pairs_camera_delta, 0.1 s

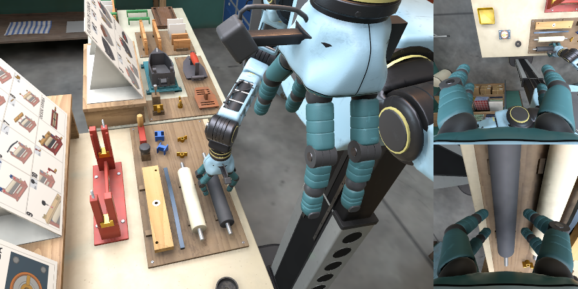R -1 122 1005, -7 72 69, -96 13 -24, 55, tips 19 -36 131, 19 36 131, -19 36 131, -19 -36 131. L 82 0 323, -7 72 69, -22 -69 69, 112, tips 19 66 131, 19 -66 131, -19 -66 131, -19 66 131. Base. Camera 1636, 7 -72 -69

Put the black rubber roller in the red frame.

R: position x=-2 y=+10 z=+11 rotation rx=-0.1 ry=-0.1 rz=+0.1 grip=-1 thumb thumb_x=+0 thumb_y=+0 thumb_z=+0 index index_x=+0 index_y=+0 index_z=+0 middle middle_x=+0 middle_y=+0 middle_z=+0 ring ring_x=+0 ring_y=+0 ring_z=+0 | L: position x=+0 y=+0 z=+0 rotation rx=+0.0 ry=+0.0 rz=+0.0 | base forward=+0 left=+0 turn_left=+0.0
